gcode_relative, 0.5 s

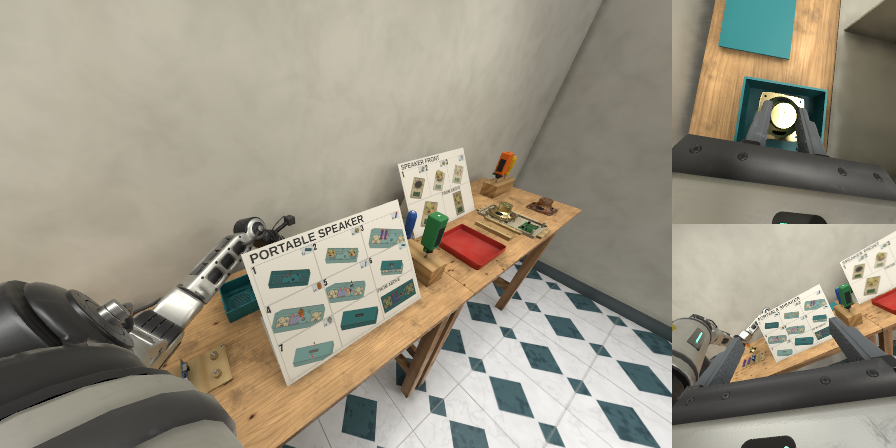R 264 -243 404, 42 91 -7, 87 -42 -25, 110. L 477 437 54, 51 -26 -82, -45 -90 1, 31. Base. Head 34 34. Camera 113 50 558, 68 47 -56, 57 -83 0

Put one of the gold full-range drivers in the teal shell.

T2 G91 G1 X0.5 Y-0.2 Z-3.4 A0.1 B0.0 C0.5 S0.2
